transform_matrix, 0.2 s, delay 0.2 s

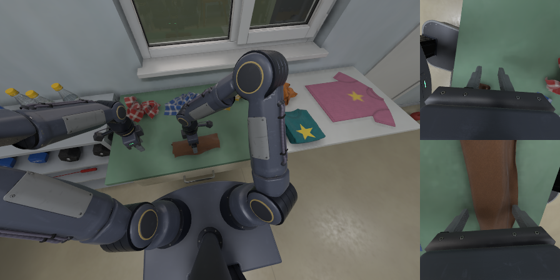R 402 11 784, 0 0 -100, -100 -6 0, 97. L 381 244 872, 0 0 -100, 97 26 0, 36. Base. Head -10 60. Camera 38 -11 1432, 49 -9 -87, -18 -98 0
right matrix: 0.064 -0.998 0.002 0.402 -0.998 -0.064 -0.004 0.011 0.004 -0.002 -1.000 0.784; gripper: 0.097
left matrix: -0.258 0.966 -0.001 0.381 0.966 0.258 0.000 0.244 0.000 -0.001 -1.000 0.872; gripper: 0.036
base: 0.000 0.000 0.000
head: -0.178 1.051

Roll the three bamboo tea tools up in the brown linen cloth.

right matrix: 0.064 -0.998 0.003 0.402 -0.998 -0.064 -0.003 0.013 0.003 -0.003 -1.000 0.776
left matrix: -0.258 0.966 -0.001 0.381 0.966 0.258 0.000 0.244 0.001 -0.001 -1.000 0.872
